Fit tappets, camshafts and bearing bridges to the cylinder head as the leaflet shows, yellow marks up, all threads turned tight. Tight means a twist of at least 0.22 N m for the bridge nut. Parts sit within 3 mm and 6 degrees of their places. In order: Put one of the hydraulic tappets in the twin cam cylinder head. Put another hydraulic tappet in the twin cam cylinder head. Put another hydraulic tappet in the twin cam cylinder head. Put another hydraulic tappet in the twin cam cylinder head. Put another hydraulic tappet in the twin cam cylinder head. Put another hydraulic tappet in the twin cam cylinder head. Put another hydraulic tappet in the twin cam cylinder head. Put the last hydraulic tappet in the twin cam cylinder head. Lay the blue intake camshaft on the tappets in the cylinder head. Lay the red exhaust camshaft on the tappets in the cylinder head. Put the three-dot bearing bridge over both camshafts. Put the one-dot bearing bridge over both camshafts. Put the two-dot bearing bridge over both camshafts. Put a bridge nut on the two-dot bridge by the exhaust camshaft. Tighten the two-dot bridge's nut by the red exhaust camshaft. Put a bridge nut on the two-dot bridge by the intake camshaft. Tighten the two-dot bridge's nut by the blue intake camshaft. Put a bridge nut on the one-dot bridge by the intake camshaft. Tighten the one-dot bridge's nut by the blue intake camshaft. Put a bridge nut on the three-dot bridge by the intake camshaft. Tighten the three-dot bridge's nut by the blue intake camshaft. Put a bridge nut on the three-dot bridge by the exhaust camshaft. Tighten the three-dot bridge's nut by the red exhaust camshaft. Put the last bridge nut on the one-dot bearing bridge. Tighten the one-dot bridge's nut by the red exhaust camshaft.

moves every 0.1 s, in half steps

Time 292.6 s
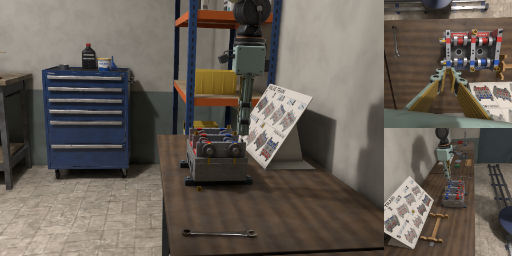C514 R543562508500600500501500600012e465392490

R501504506501488498500
R502508501500496500500
R500508500
R500506500
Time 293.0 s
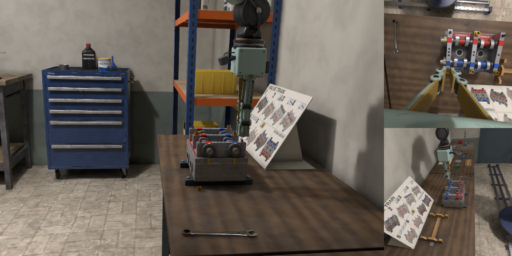C514 R543563509500600500496500600012e465392490

hold
hold
hold
R500504500
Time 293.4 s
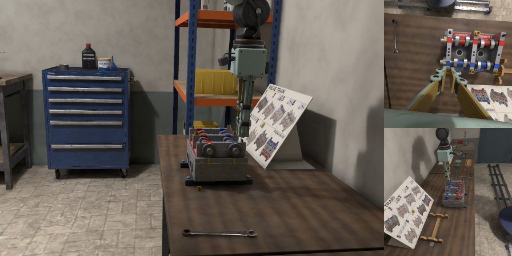C514 R543564509500600500496500600012e465393490

R500510500
R500512500
R500512500
R500510500
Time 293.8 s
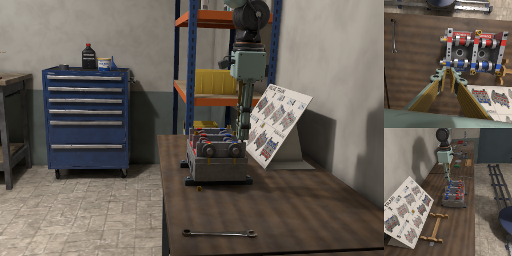C514 R543566509500600500496500600012e466394490

R500508500500504500500
R500504500500532500500
R500504500500564500500
R500504500500580500500
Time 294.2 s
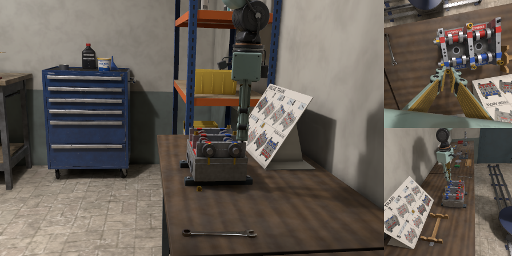C514 R543567509500600500526500596012e466394490

R500504500500582500500
R500504500500582500500
R500504500500582500500
R500504500500582500500
